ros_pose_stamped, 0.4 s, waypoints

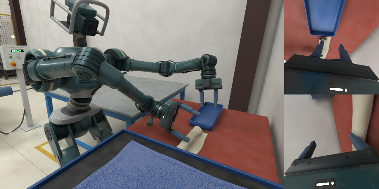R 621 41 953, 97 3 -23, -23 1 -97, 109. L 621 254 980, 22 -30 -93, 98 4 21, 48. Base. Camera 806 -518 1248, -57 77 -29, 80 60 2
right_pose: {position: {x: 0.6211, y: 0.0409, z: 0.9531}, orientation: {x: -0.559, y: 0.549, z: -0.430, w: 0.448}}
right_gripper: {position: 0.1086}
left_pose: {position: {x: 0.6206, y: 0.2544, z: 0.9800}, orientation: {x: 0.692, y: 0.696, z: -0.032, w: 0.186}}
left_gripper: {position: 0.0485}
base: {forward: 0.0000, left: 0.0000, turn_left: 0.000}

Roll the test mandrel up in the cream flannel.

right_pose: {position: {x: 0.6636, y: 0.0420, z: 0.9469}, orientation: {x: -0.561, y: 0.550, z: -0.428, w: 0.446}}
right_gripper: {position: 0.1095}
left_pose: {position: {x: 0.6212, y: 0.2545, z: 0.9791}, orientation: {x: 0.692, y: 0.696, z: -0.032, w: 0.186}}
base: {forward: -0.0001, left: -0.0001, turn_left: 0.000}
